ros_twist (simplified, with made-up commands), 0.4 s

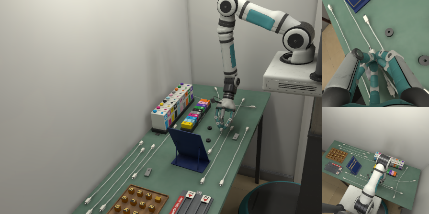R 375 135 871, 0 63 -77, 0 -77 -63, 5, tips 0 -9 143, 12 -4 147, 9 7 144, -9 7 144, -12 -4 148. Base. Camera -80 1467 1775, 46 -75 -48, -87 -48 -10

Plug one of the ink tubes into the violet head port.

twist: {linear: {x: 0.029, y: -0.036, z: 0.037}, angular: {x: -0.09, y: -0.06, z: 0.15}}
gripper: {position: 0.000}
thumb: {thumb_x: 0.000, thumb_y: 0.002, thumb_z: -0.001}
index: {index_x: 0.000, index_y: 0.000, index_z: 0.000}
middle: {middle_x: 0.000, middle_y: 0.000, middle_z: 0.000}
ring: {ring_x: 0.000, ring_y: 0.000, ring_z: 0.000}
little: {little_x: 0.000, little_y: 0.000, little_z: 0.000}
cmd_vel: {linear: {x: 0.000, y: 0.000}, angular: {z: 0.000}}
